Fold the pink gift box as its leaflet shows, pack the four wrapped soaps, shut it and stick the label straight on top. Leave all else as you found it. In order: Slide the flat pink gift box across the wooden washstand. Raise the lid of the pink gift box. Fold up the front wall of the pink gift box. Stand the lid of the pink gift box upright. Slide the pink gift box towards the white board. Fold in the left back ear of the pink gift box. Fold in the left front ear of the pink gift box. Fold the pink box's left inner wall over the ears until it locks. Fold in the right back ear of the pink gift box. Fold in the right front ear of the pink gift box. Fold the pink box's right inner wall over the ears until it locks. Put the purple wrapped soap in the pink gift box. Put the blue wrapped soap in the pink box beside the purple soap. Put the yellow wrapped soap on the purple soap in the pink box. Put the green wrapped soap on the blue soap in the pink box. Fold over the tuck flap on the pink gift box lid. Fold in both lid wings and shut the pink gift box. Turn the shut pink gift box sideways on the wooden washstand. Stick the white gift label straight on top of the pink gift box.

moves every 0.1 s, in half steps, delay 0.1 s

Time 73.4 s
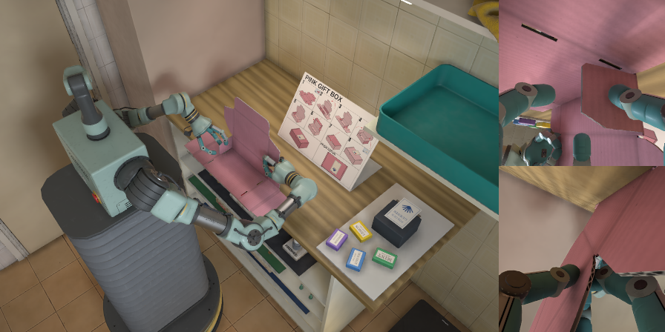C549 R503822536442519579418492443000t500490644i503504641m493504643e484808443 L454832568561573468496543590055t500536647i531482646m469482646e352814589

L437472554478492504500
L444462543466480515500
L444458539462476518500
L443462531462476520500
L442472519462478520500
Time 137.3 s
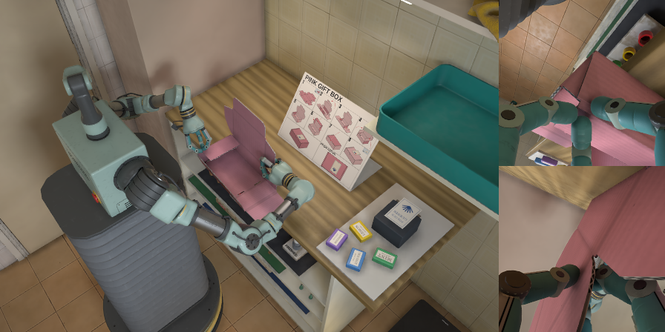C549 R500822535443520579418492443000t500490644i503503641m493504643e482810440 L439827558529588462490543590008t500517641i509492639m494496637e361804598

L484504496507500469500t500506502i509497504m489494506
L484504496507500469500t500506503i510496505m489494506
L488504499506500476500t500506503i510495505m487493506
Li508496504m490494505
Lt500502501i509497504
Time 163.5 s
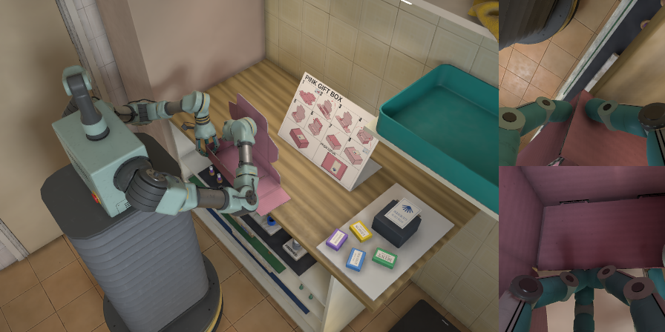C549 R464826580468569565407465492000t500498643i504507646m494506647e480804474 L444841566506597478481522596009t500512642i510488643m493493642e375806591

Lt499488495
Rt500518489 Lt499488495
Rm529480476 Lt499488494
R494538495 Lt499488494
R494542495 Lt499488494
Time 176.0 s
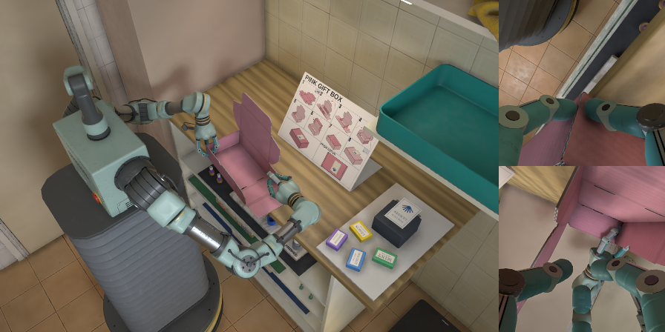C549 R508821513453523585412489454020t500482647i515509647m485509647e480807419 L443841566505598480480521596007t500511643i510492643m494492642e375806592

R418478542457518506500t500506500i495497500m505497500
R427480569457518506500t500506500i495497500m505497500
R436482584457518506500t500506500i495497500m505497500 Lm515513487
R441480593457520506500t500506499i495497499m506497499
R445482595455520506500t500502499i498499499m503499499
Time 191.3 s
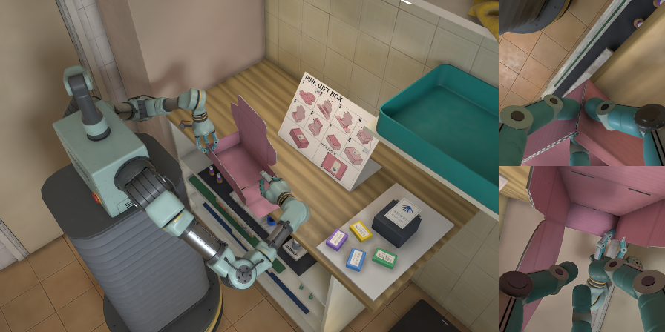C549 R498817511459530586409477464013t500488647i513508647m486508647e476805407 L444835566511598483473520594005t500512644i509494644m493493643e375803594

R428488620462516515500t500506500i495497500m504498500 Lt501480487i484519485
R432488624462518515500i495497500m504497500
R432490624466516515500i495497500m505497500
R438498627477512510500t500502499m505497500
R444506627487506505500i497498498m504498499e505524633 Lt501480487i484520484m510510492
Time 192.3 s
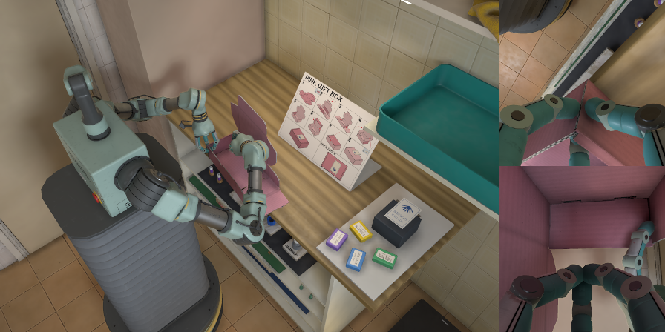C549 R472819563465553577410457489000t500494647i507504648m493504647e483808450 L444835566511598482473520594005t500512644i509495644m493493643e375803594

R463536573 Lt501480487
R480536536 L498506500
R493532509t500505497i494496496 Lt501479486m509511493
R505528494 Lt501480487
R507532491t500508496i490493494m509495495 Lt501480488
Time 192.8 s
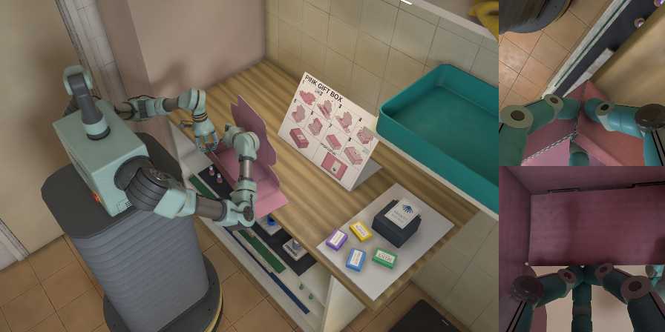C549 R465825577465552578410458489000t500495647i506505647m493505647e477812464 L444835566511598482473520594005t500511644i509495643m493493643e375803594

R507542491t500515491i480486485m519488486 Lt501480488
R507548489t500521486i472481476m528483477 Lt501480488
R505548488m527482477 Lt501480487
Lt501480487i484519485
Lt501480487
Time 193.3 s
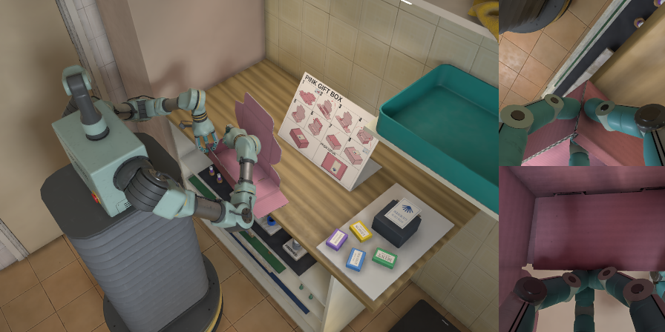C549 R466826578465549580410458487000t500500644i504509647m493507647e476813463 L444835566511598483473520594005t500511644i509495643m493493644e375803594

R501544486 Lt501480487
Lt501480487
Lt501480487
R503550486 Lt501480487
R505556486 Lt501480487
Lt501480487m509512493
R504556484t500515489 Lt501480487
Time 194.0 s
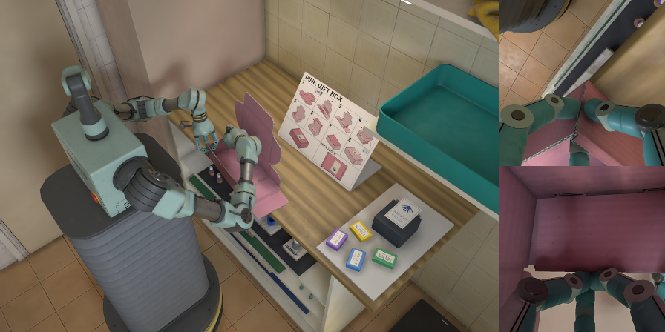C549 R466826578465549580411457487000t500502643i503511647m493508647e475813463 L444835566511598483473520594005t500511644i509496643m493493644e375804594

L498506500t501480487
Lt501480487
Lt501480487
Lt502483489i488516489m506511495
Lt501488494i493511494m501508498
Lt501492497i496507497m497506500
Lt501495498i498504498m496505500
Lt501497499i500502500m496503501
Lt500498500i501500501
Lt500499500i502499501m497502501
Lt500500501i502498501
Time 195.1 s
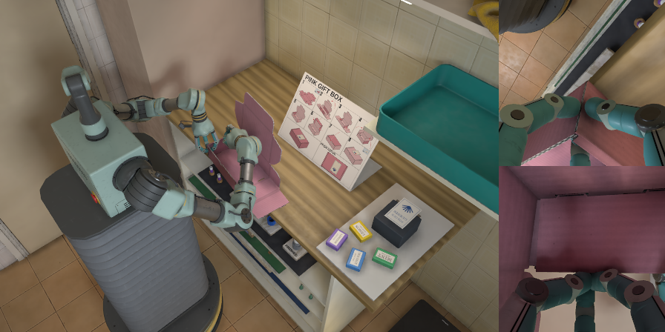C549 R466827578465549580411457487001t500503643i503511647m493508647e475813463 L444835566511598483473520594008t500512645i511496644m489492645e375804594

L502498500500500500500t500501501i501497501
Lm499502500
Lm499501500
Lt500498499i500501500m500502500
hold
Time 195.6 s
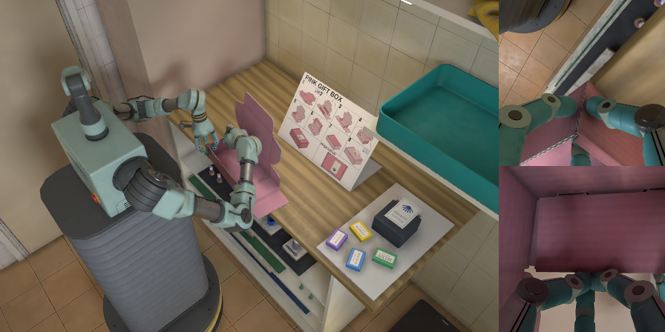C549 R466827578465549580411457487001t500503643i503511647m493508647e475813463 L444835566511598482473520594012t500514646i512493645m488491646e375804594

L502498500
hold
Rt500513490i475477477m527481477
Rt500513489
L502500498t500499500m501502500
Rt500513490 L500502500m500501500
L500504500500500502500t500501500i501500500m499500500
Ri475476477 Lt500502500i502499500m497499500
L500504500t500504500i504498500m496499500
Rt500514491i475475477m528480477 Lt500505500i504497500m496498500
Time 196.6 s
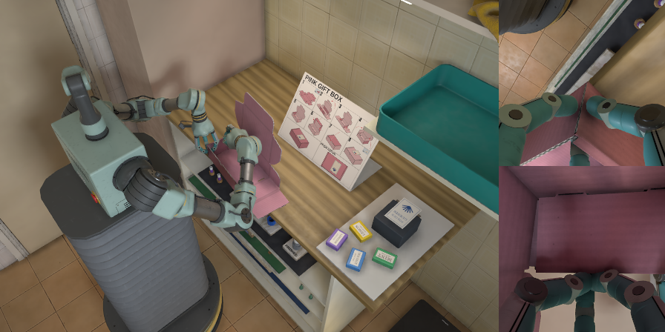C549 R466827578465549580411457487001t500503642i502512646m493508647e475813463 L444836566511598482473520594013t500514646i512494645m487490646e375804594

Lt500513500i511493501m487495500
Lt500520500i518489501m478491499
Lt500520501i518489501m474489499
Lm482492499
Lm496498500
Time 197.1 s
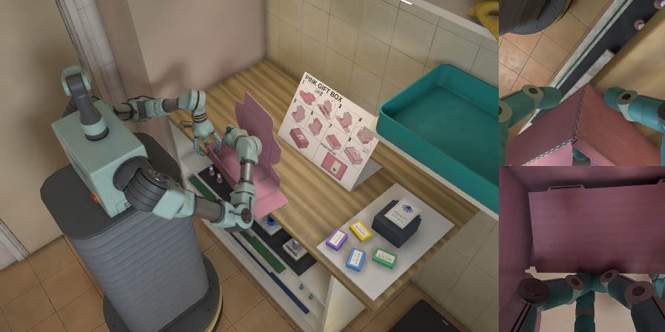C549 R466827578465549580411457487002t500503642i502512647m493508647e475813463 L444836566511598482473520594047t500531646i526485646m472483646e375804594

Lm503501501
Lm505502501
hold
L502496498
L500492498500498500500
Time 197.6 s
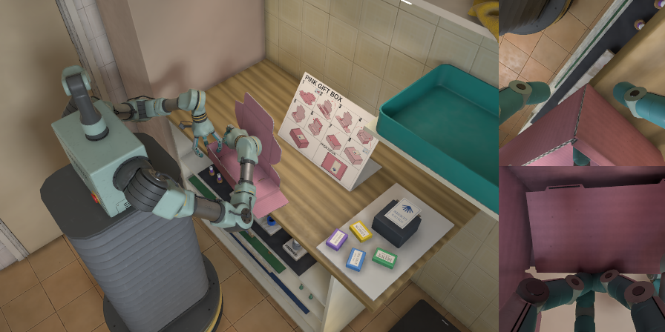C549 R466827578465549580411457487002t500503642i502512647m493508647e475813463 L444836566511598482473520594065t500540647i535480646m464479647e375804594

L498486500500496500500
L496478500498494500500
L496472500498494502500
L496470500496494502500
L496468500496494502500
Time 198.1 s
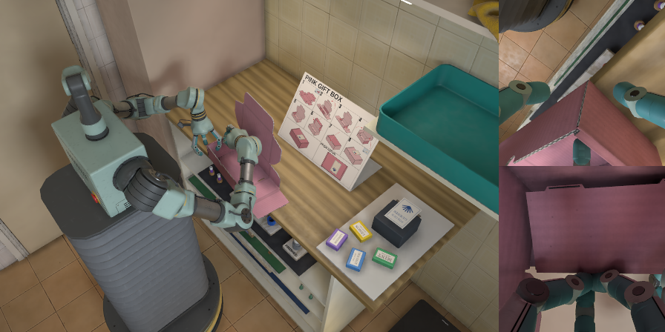C549 R466827578465549580411457487002t500503642i502512647m493508647e475813463 L443833566511598482470521593065t500540647i535480646m465479647e375801596

L496468502496494502500
L496468500498492500500
L496468500498494500500
L496470500498494500500e501482512
L496472502498494502500e503484510
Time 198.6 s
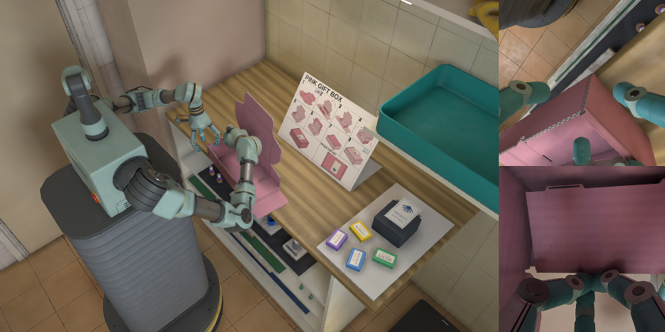C549 R466827578465549580411457487002t500503642i502512647m493508647e475813463 L442826566512597481466522591065t500540647i535480646m465479647e375796600

L498478500498494502500e503486508
L500484500
hold
hold
hold
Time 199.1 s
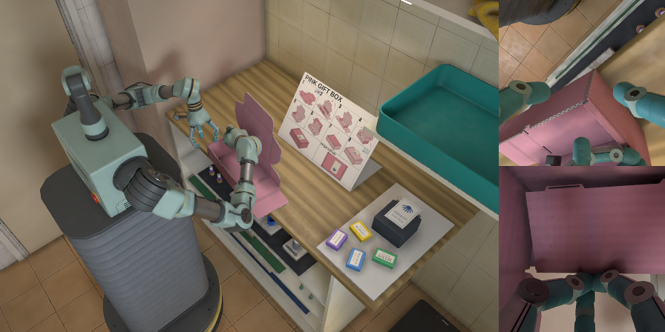C549 R466827578465549580411457487002t500503642i502512647m493508647e475813463 L441822566512597480463523590065t500540647i535480646m465479647e375793602

hold
hold
hold
L504500500
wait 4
L503500508494498501500t500508500i507496500m493496500
L506500519488494503500t500517500i514492500m486492500
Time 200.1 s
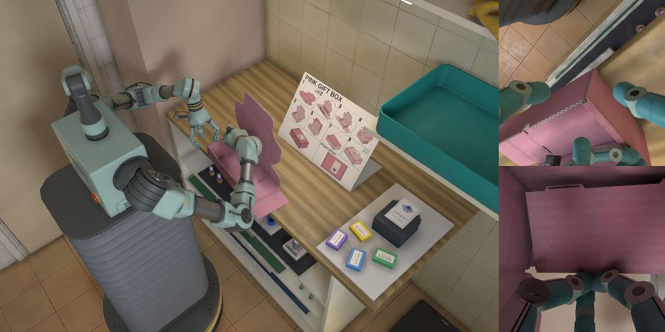C549 R466827578465549580411457487002t500503642i502512647m493508647e475813463 L442822566512597480463523590065t500540647i535480646m465479647e375793602

L509500533480490504500t500524500i520488500m480488500
L512498541475486506500t500524500i522487500m479488500
L512500545471486505500i515491500
L514500548471486507500t500508499
L514500546471486505500
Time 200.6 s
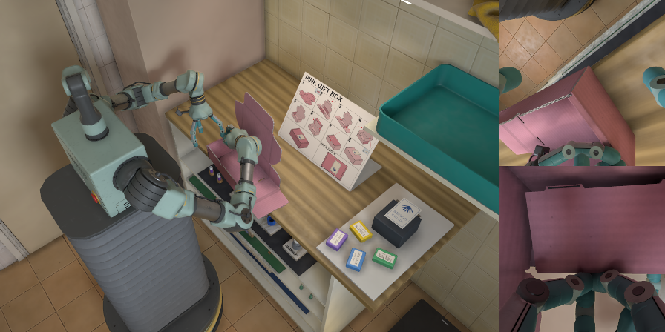C549 R466827578465549580411457487002t500503642i502512647m493508647e475813463 L443822573511594467456534583122t500570647i560465647m441466647e373793603

L514498548471484507500
L514498548471484505500e502500500
L514500548471484507500m496500499
L516502542471484505500m495499499
L516504538471486507500
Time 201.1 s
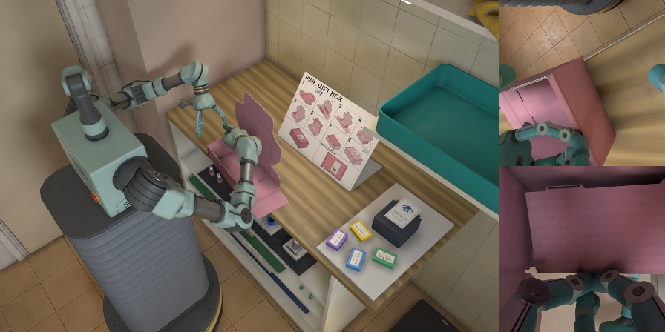C549 R466827578465549580411457487002t500504642i502512647m492508647e475813463 L445822582512585449446549568126t500572646i562464647m440465647e372792603

L519506532471484507500m499499500
L524510526471486507500
L531516515473484505500
L535520507473486505500
L538524502473484505500
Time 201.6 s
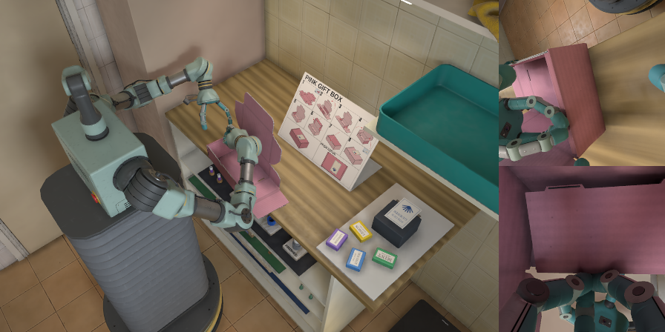C549 R466827578465549580411457487002t500504642i502512647m492508647e476813463 L449823589514573433437559550128t500572646i562464647m437464647e377791603

L540524498471484507500
L540526498471484507500
L541524496473486507500
L533518489482490504500
L524510482
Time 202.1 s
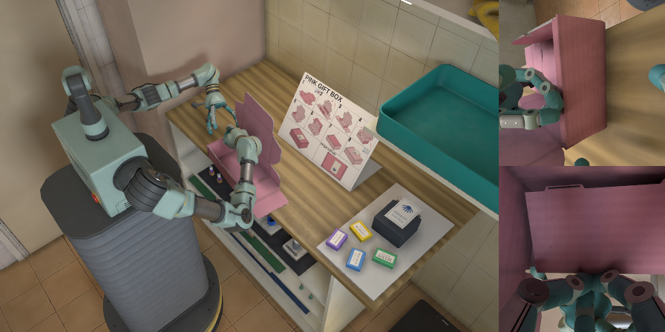C549 R466827578465549580411457487002t500504642i502512647m492508647e475813463 L458828589520558421429564529128t500572646i562464647m437464647e387791598

L516506477
L514506475
L515504473
L515504473
L506502474
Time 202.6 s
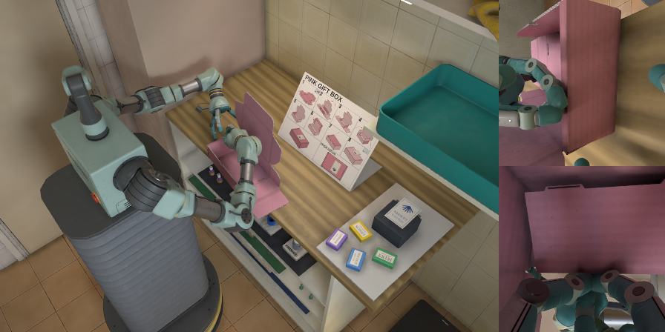C549 R466827578465549580411457487002t500504642i502513647m492508647e475813463 L462830584521555419428565525128t500572646i562464647m437464647e390793595

L498502476
L490502481
L487500485
hold
L495500493m504502501
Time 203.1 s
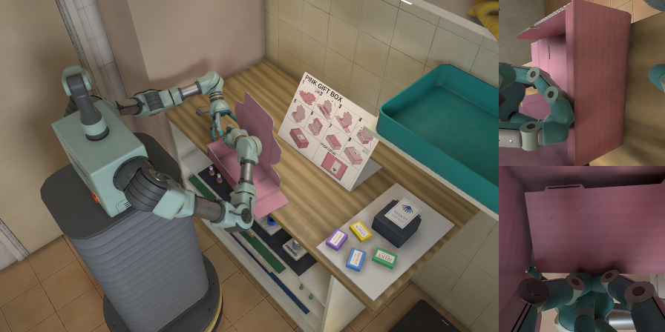C549 R466827578465549580411457487003t500504642i502513647m492508647e475813463 L462831580521555419428565525130t500572646i562464647m435462646e387796595

hold
Lm506503501
Lm507504501
hold
Lm507504502
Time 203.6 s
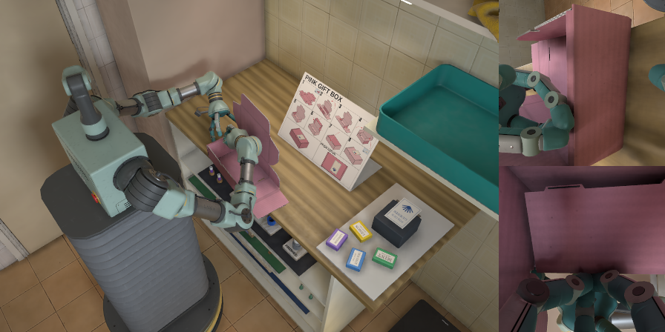C549 R466827578465549580411457487003t500504642i502513647m492508647e475813463 L461831580522555419428565525130t500572646i562464647m435462646e386796595

hold
hold
hold
hold
L508498505
L513498511m506503502
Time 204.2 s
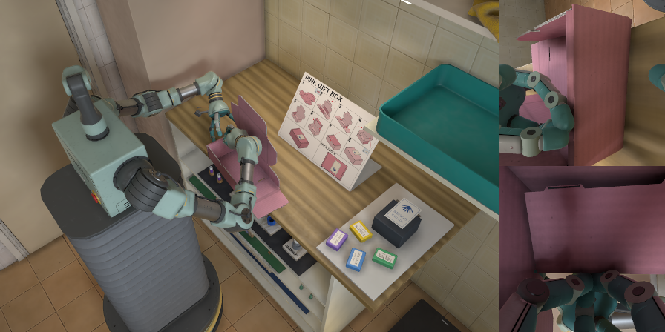C549 R466827578465549580411457487003t500504642i502513647m492508647e475813463 L461831579522555419428565525128t500572646i562464647m437464646e386796595

L510496521
L499496530
L488494537m503502501
L480494536t500496500i497502500m500501500
L474492520505490507500t500488500i491506500m497499499
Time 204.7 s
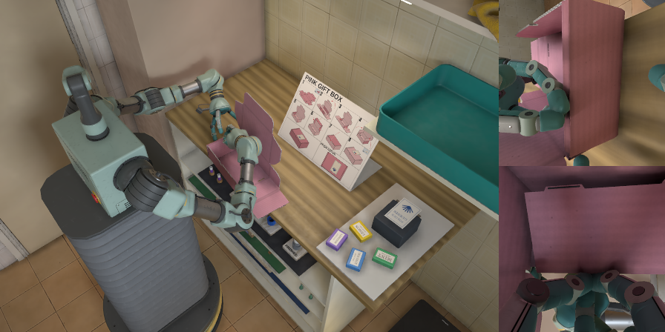C549 R466827578465549580411457487002t500504642i502513647m492508647e475813463 L462830584521555419428565525125t500572646i562464647m442466648e390793595

L470492499509482511500t500488500i491506500m496498499
L466492481513474515500t500491500i491505500
L464492473513472515500t500494500i490505499e417536510
L464492473512472517500t500496500i490505499e423530507
L466492473512472517500t500496500i490506500
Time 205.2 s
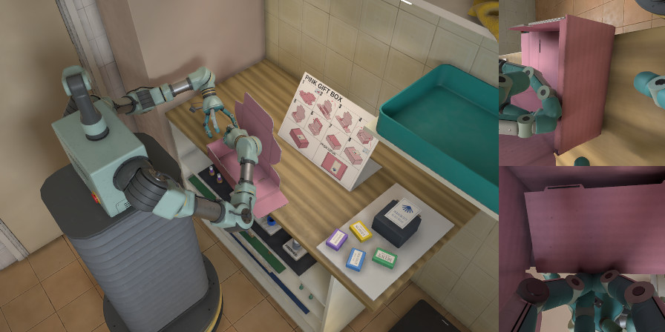C549 R466827578465549580411457487002t500504642i502512647m492508647e475813463 L455829585527561426421558519109t500558646i550471647m438464647e376797599

R502550484 L468492473512472517500t500495500i489506500
R501546486 L470492473513472515500t500495500i490506500
R501540486492500497500 L474492473513472515500t500495500i496503500
R501536488 L480494474514474517500t500495500i496502500
R501530488494500499500 L491494473518480520500t500495500i498501500
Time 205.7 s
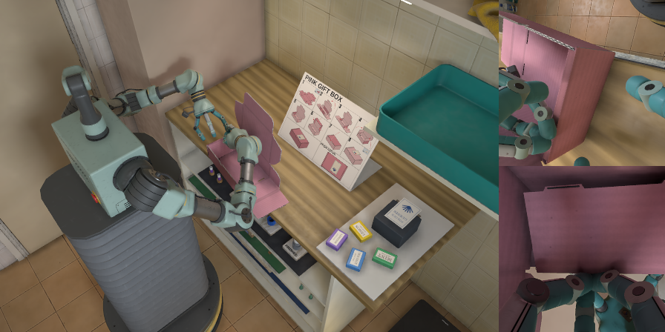C549 R466827578465549580411457487002t500504642i502512647m492508647e476813463 L448828580533572439412546507093t500551646i536479646m438464647e362800600

R501524490496500500500 L499494470522486522500t500493500
R501518492 L505494468526490523500t500499500i498502500m502501500
R501514492498500500500i475475476 L509496469526490523500t500492499i488507497m514508502
R501508494 L509498473526490523500t500496500i500500501m505503499
R500504496500500500500 L511502473526490523500t500496500i502498501m508505499
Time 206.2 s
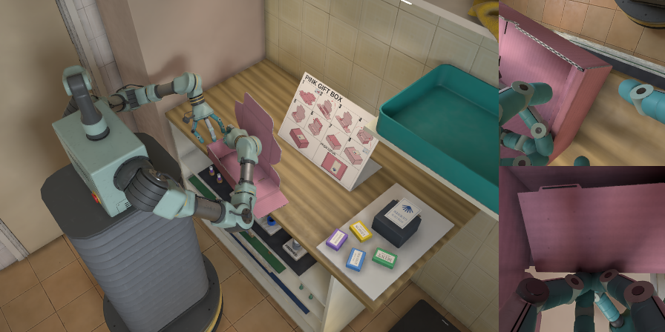C549 R466827578465549580411457487001t500503643i503512647m492508647e476813463 L448828574527585455405531502082t500544646i531482646m442466647e364796603

R500500496 L510506477526492521500t500498501m507504499e557478497
R500498498t500515489 L510512477528492521500m509505499e559482492
L508520481528494519500m510506500
L506526482530498519500i501500500m510506500
R502502496 L503530486527500517500m511506500
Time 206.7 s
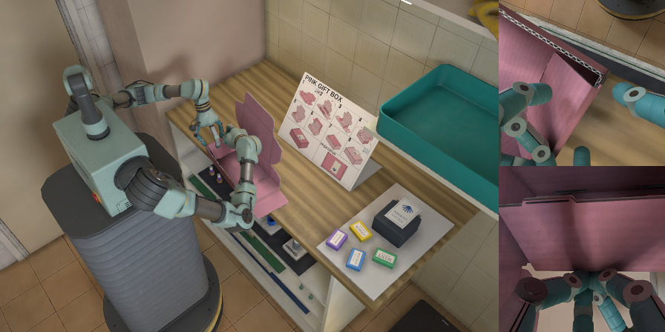C549 R466826578465548580411457487000t500501644i503510647m492506647e476813463 L450830570515595474401516500070t500539647i533481647m455474646e375791603

Rt500517488 L503526490521500512500t500494498i493504498m507504499
L500518496513500507500t500488497i486508496m509505498
L500508498t500501500i502499500m502501500
Rt500511493i481481484m522486484
Rt500505497i489486491m514491491 Lt500508502i507496502
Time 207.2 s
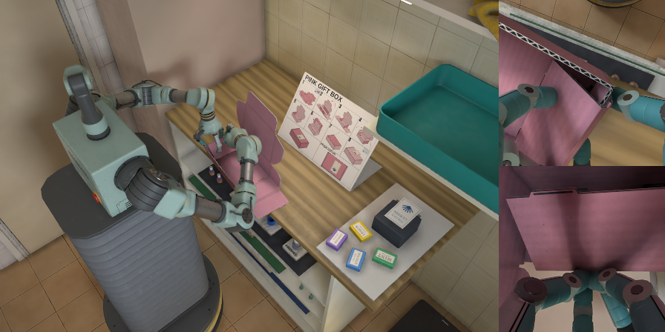C549 R466826578465548580411457487000t500500644i503510647m492506647e476813463 L450835569507599488400507502053t500532645i529484645m467481645e382789602

Rt500498500i497491497m505496497 Lt500503501i505497502
Rt500498500i498493497m504497497 Lt500501500
Ri497493497
Rt500507496i487487490m514492490 L498498498i501499500
Rt500514491i478482481m524486482
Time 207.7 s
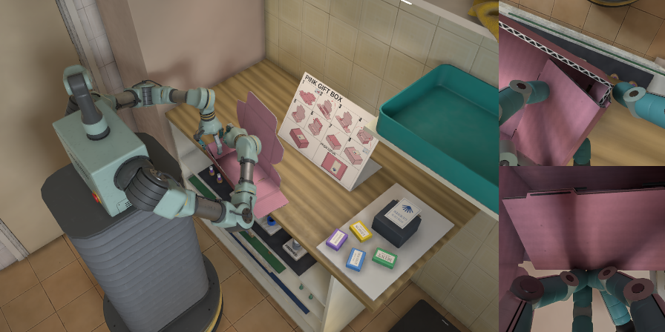C549 R466825578465548580411456487000t500498644i505509647m491506647e476813463 L450835569507599488400507502064t500539647i536480647m466480646e382789602

Rt500518488i474479476m528483477 Li500500499
Li499501499
Rt500517489i475479477m527484478 L498498498i498501499
hold
Rt500517489i475478477m528483478 Li498501500
R501506494 L498500498502500502500t500498500i498502500m502501500
R501512494 L498506498506500503500t500494499i493505499m507504499
R501516494t500514491i478481481m525485481 L500508498510500505500
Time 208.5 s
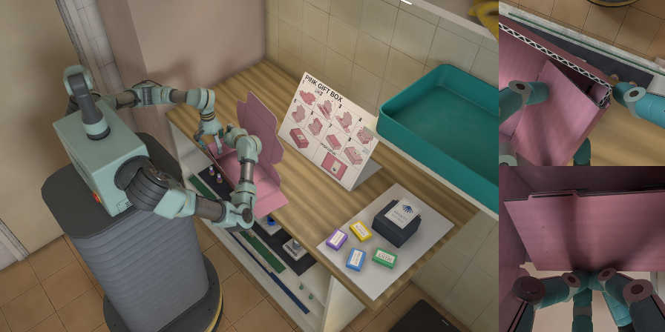C549 R466826578465548580411457487000t500500643i503509646m492505647e476813463 L450835569507599488400507502063t500539647i535479647m466480646e382789602

R501518494t500508495i485485488m517490488 L500510500512500505500t500494499i492505499m507504499
R501520494t500501499i493490494m509495494 L498508502510500505500t500495499i493505498m506503499
Rt500508495i485485488m518489488 L498510502508500505500
R501518494t500515490i476479478m527484478 L496510504506500505500i494504499
R501514494t500516489i475478476m528483477 L496510504506500505500
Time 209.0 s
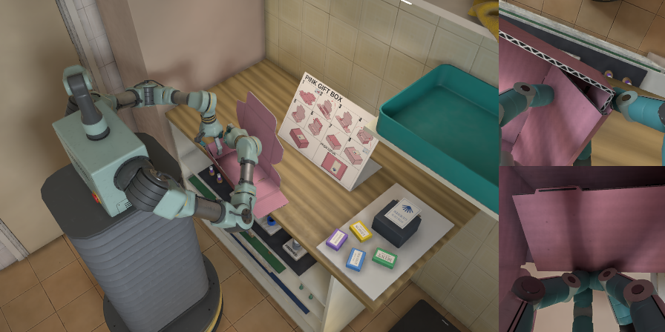C549 R466826578465547581411457486000t500500643i503510647m491506647e475813463 L450836569504600494400504502049t500531645i531482645m473485645e385788601

R499510494i475478477 L496512504508500505500
R499504494t500515490 L496512504508500505500
R499502494 L494512503508500505500
Rt500516490i475477477m528483477 L493510505507500507500
hold
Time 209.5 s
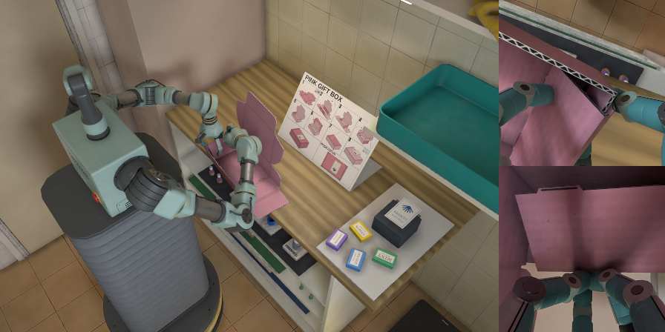C549 R466826578465548580411457487000t500501643i502510646m492505647e475813463 L450837569502600497400502502048t500530645i532482645m474486645e386787601

R500502496 L493508505
L491508507
hold
hold
Rt500511493i482481484m522487485
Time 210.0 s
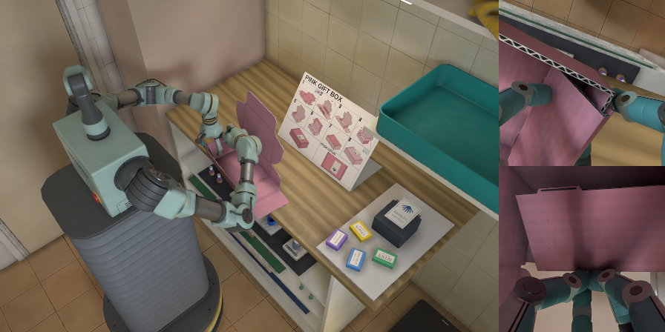C549 R466826578465548580411457487000t500501643i502510647m492505647e476813463 L450837569501600498400501502049t500530645i533481646m475486645e387787601

Rt500504497i489486491m514492491
Rt500498501i498492497m506497497
Rt500497501i499493498m505498498 Li492505499
hold
Rt500505496i487487490m515492490
Rt500514491i478481481m525486481
Rt500517489i474479476m528484477
hold
Rm528484478
Rt500516490i476478477
L493506505t500502501i494504500m499499501
R500506496t500517490 L496502504498500498500t500513503i504498502m488493503
R501510494 L498494502492500495500t500528502i519490502m473485502
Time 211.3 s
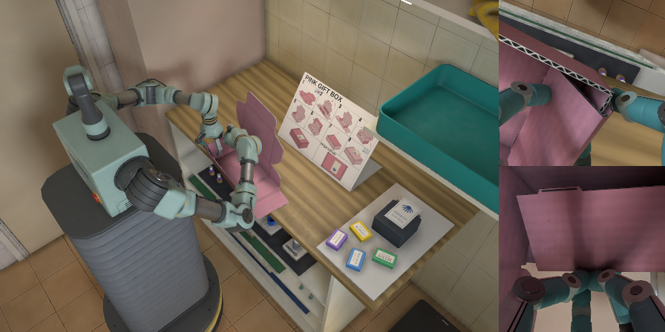C549 R466826578465548580411457487000t500500643i502510646m492504647e476813463 L450837569501600498400501502049t500530645i533481646m475486645e387787601

R501516494496500498500t500512493i481481483m523487483 L500486498485500491500t500531500i525486501m469482501
R499520492t500505497i488485490m516492490 L504476496477500488500t500525499i524486499m477486499
R499522492t500498500i497490496m507496496 L502468498469500483500i513492498e459520506
R499524490t500497500i497490496m507497496 L500466504466500481500i504498499e449526507
R499524492494500499500t500504496i486485488m517491488 L497466510462500478500
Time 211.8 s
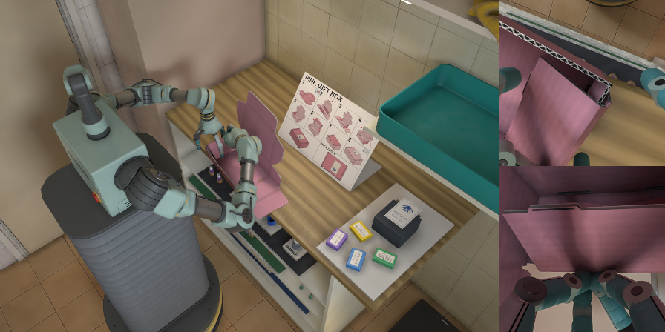C549 R467826578465548580411457487000t500501642i502511647m491506647e476813463 L450834569507599486400508501118t500567647i559466647m443467647e381788602

Rt500512491i477479479m526485479 L501470514462500476500i499501500
Rt500514491i476478477m528484478 L504476516462500478500m499500500
L507482515462500478500
Rt500513492i477478478 L507488513462500478500
R495522491496498500500t500513492i477477478m528484478 L507492513462498478500
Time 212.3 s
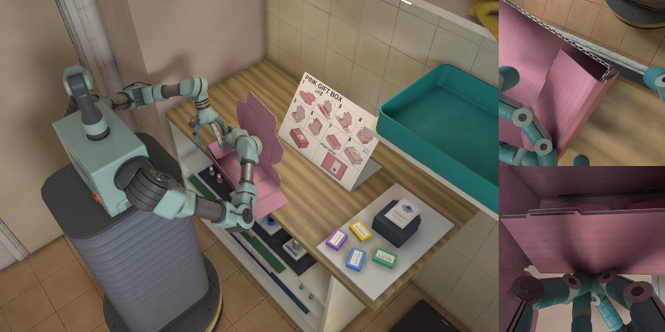C549 R467827578465549580411457488000t500502641i501511646m491505646e476813463 L451828571523589460403524497120t500568647i559466646m441466647e370794603

L509496515462498478500
L511496515462498480500e482536476
Rt500514492i477476477m529484478 L513498515462498478500
L513498513462498478500
Rt500513492i477477478m528484478 L513500515462498478500
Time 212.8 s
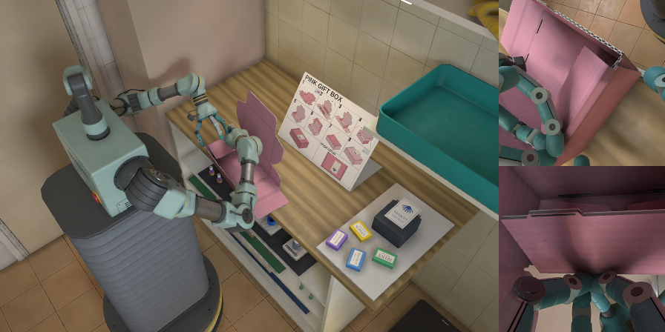C549 R467826578465548580411457487000t500503641i500511646m491505646e476813463 L453827574536569438408537488120t500568647i559466646m441466647e364801599

Rt500512491i478477478m528484478 L515500515462498480500
L515500515462498480500
Rt500511491i478478478m527485478 L513502513464498480500
L511500511467498483500
Rt500510491i479479478 L509500507475500486500
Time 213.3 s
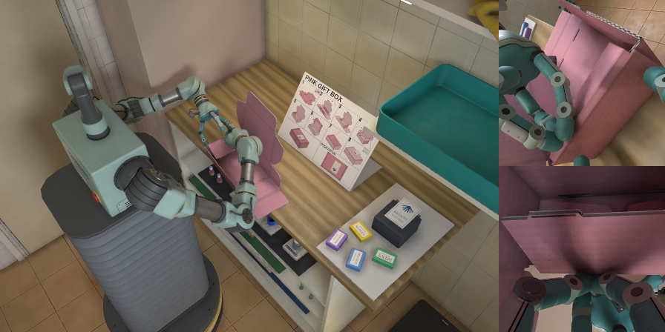C549 R467827578465548580411457487000t500503641i500511646m491505647e476813463 L457826577546543422414545475120t500568647i559466646m441466647e365806595

Ri479480479m526486479
Rt500510491
Rt500510492i480481481m526488480 L500498500
Rt500509492i481482481m525488480
hold
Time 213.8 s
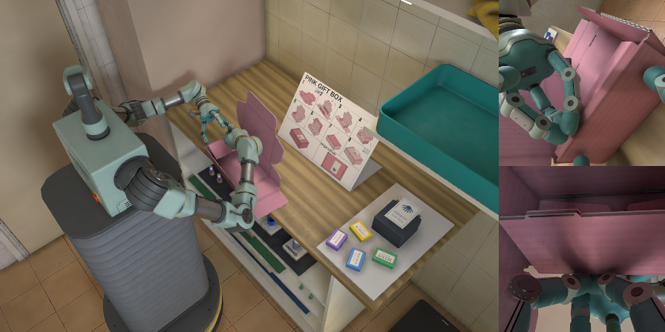C549 R467827578465548580411457487000t500502640i499511645m491503646e476813463 L458826578548531418418548469120t500568647i559466646m441466647e367808593

R497520492t500509492i481483481 Lt500501500i501499500m499499500
R497520492t500508493m524488481 Lt500511498i509495499m491495498
Ri482484482 Lt500524492i522487493m478487492
Rt500508493 Lt500534484i530482485m469482485
Rm523489482 Lt500529483i527484483m472484483
Ri483485484
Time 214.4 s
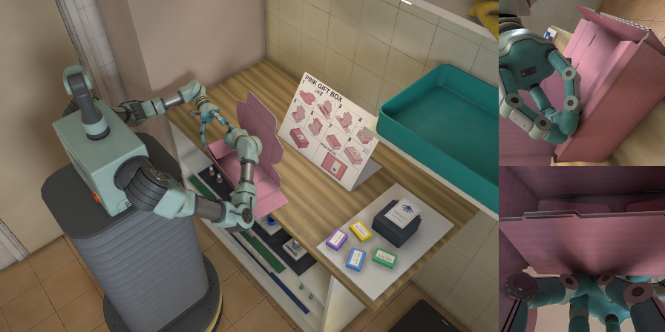C549 R467827578465549580411457487000t500501638i498510643m491502645e476813463 L458826578548531418417548470142t500592640i579454641m421454641e367808593

Rt500508494 Lt500507494
Rm523490483
Rm522490483
Rt500507495
Rm522490483
Rt500503498i490487491m517493489 L501500494
Rt500482508i512500507m493507505 L506504484
Rt500481508i509499507m495506505 L511508473
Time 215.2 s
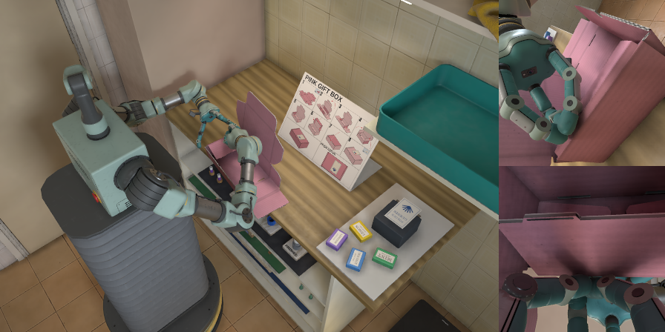C549 R467827578465549580411457487000t500501637i497511642m490500644e476813463 L458826578548531418417548470142t500609627i594445629m405445629e367808593

Rt500481508m496505504 L516512461
Ri505497503m501501501 L520512456500498500500
Rm504499499 L525510452
Rt500485508i504497501m506498499 L522500460t500499501i498501502m502501502
Rt500481509i504496501m506498499 L514490475t500495504i493504506m507504506
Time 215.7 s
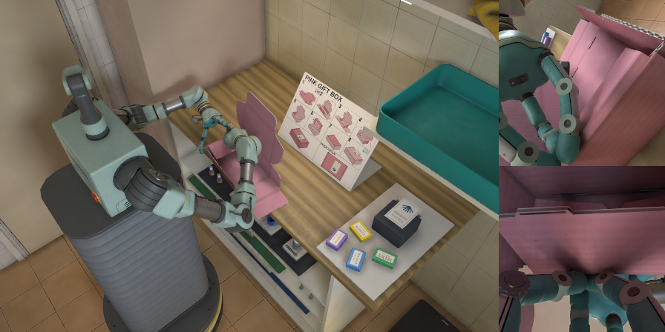C549 R466827578464549580411457487002t500496637i500509647m486505648e476813463 L461829571549531419418548469142t500609627i594445629m405445629e369811589

Rt500482509m506498499 L505482492i496503503m502501502
Rt500485508i499493498m507498496 L498476500t500496503m501500500
Rt500494505i489486490m518492488 L498472502t500495504i497502501m501499500
Rt500501501i480481480m527487479 L496474504t500495503i497502503m506502505
Rt500503500i477480478m529487478 L496478502i496502503m507502505
